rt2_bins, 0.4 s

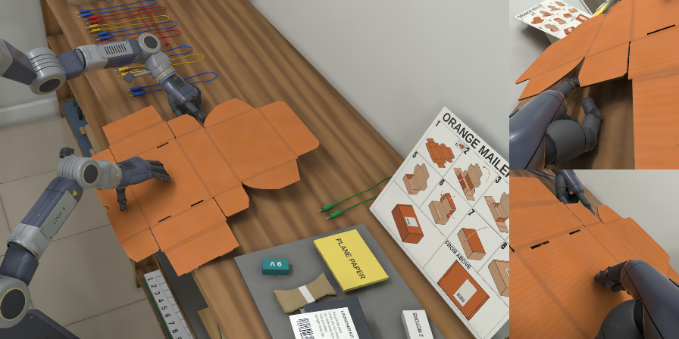R 442 107 810, 22 17 -96, 76 59 27, 96, tips 15 -12 123, 21 106 124, 4 106 125, -13 107 122, -28 104 102. L 585 396 776, 19 -22 -96, -62 73 -29, 0, tips 38 -83 86, 27 -144 96, 5 -40 64, -10 -38 59, -21 -38 55. Base. Camera 451 -1116 1925, 16 74 -65, 98 -18 4

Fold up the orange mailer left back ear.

0 128 128 128 126 130 128 0 127 128 127 128 128 128 128 128 128 128 128 128 128 128 128 152 100 128 128 128 128 255 125 129 127 128 128 128 128 128 128 128 128 128 128 128 128 128 128 128
